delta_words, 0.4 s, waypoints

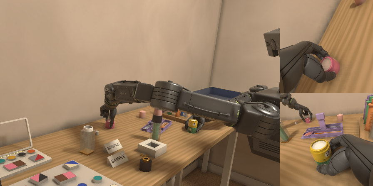R 293 416 1207, -43 62 -66, -83 0 55, 36, tips 13 16 104, 20 64 105, 6 65 105, -8 34 52, -17 33 47. L -98 410 1164, 0 100 0, 32 0 -95, 34, tips 13 -17 104, 20 -64 105, 5 -64 105, -8 -33 52, -17 -33 47. Base. Camera 432, 2 21 98, 100 -10 0

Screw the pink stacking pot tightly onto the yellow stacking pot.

R down 1 tipaway 0 close 15t501522494i499489498m500488497r500500498l500500498 L up 10 ccw 3 close 15t503467488i498519495m500518494r500500498l500500497 B500500500
